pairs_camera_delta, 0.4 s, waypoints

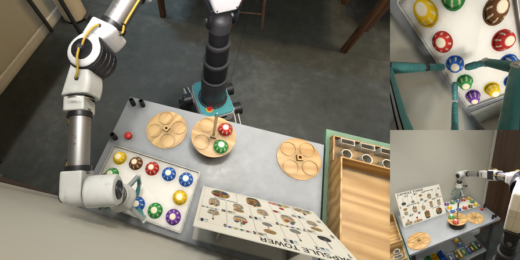R -220 271 803, 1 42 91, 97 -22 9, 50, tips 0 -31 170, 27 16 171, -28 15 171. Base. Camera 879, -1 -41 -91

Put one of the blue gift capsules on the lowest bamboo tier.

position x=+0 y=+21 z=+49 rotation rx=+0.2 ry=+0.3 rz=+0.9 thumb thumb_x=+0 thumb_y=+0 thumb_z=+0 index index_x=+0 index_y=+0 index_z=+0 middle middle_x=+0 middle_y=+0 middle_z=+0
